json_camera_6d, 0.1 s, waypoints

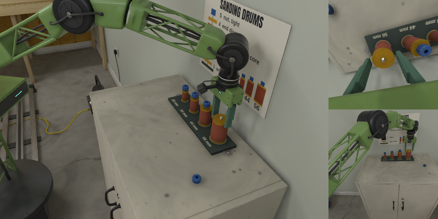R 191 32 906, -1 81 59, -40 -54 74, 65. Base. Camera 656, 1 -81 -59
{"arm": {"position": [0.191, 0.032, 0.906], "rotation": [-0.916, 0.226, -0.331, -0.401, -0.545, 0.737], "gripper": 0.065}, "base": [0.000, 0.000, 0.000]}

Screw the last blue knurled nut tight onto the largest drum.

{"arm": {"position": [0.190, 0.026, 0.899], "rotation": [-0.922, 0.221, -0.318, -0.387, -0.547, 0.742], "gripper": 0.065}, "base": [0.000, 0.000, 0.000]}
